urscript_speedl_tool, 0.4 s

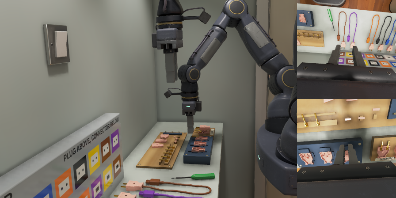R 150 348 1185, 0 100 0, 24 0 97, 9. L 56 90 796, 1 100 0, -25 0 -97, 30. Base. Camera 417, -1 18 98, 100 5 0

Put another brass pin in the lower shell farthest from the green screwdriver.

speedl(in_tool([0.130, -0.118, -0.001, 0.00, 0.01, 0.02]), a=5) # right
rq_move(231) # right
speedl(in_tool([0.000, 0.000, 0.000, 0.00, 0.00, 0.00]), a=5) # left
rq_move(186) # left
set_base([0.000, 0.000, 0.000])
